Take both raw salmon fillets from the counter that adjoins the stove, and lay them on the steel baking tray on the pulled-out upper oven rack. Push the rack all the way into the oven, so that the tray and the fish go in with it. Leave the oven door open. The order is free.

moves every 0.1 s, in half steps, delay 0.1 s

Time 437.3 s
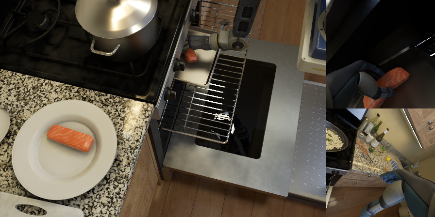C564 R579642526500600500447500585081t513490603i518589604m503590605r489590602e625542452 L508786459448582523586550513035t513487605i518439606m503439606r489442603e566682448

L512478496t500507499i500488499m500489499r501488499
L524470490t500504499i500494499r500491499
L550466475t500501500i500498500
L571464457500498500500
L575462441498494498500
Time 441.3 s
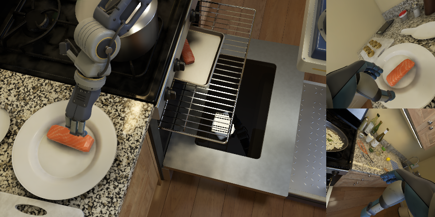C564 R579642526500600500447500585081t513490603i518589604m503590605r489590602e625542452 L437686336488599505538499592052t512493605i518428605m503428605r490428602e517614402

L444500481
L460502487500500502500
L480500494
hold
hold
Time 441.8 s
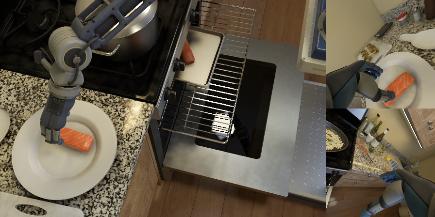C564 R579642526500600500447500585081t513490603i518589604m503590605r489590602e625542452 L428687333488599505538500592052t512493605i518428605m503428605r490428602e515622393

L502496500500500502500
hold
L502500500
L500518500
L500538500500502500500
L500554498
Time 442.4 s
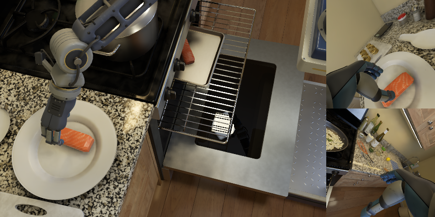C564 R579642526500600500447500585081t513490603i518589604m503590605r489590602e625542452 L427691333487599505538500592052t512493605i518428605m503428605r490428602e514625393

L500562498500504500500
L502556498
L502546498
L502534500
L502524500
